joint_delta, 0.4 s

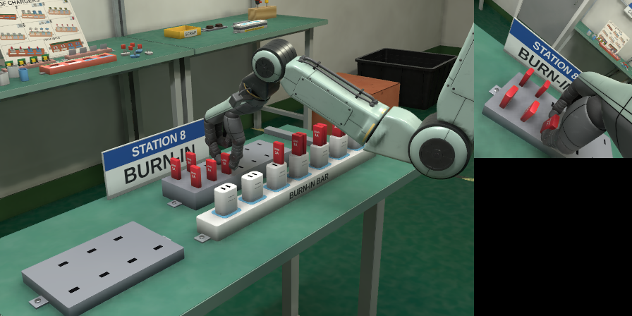R joints 3 11 107 -10 -82 14, 634 -48 72, 0 0 -100, 95 -33 0, 10, tips 19 36 149, 21 77 150, 8 52 90, -14 48 79. Torso joints 677. Camera 119 976 540, 40 -84 -38, -91 -42 -3

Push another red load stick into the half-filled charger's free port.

R500502504500494499490t502517495i502486496m500500494r500501495
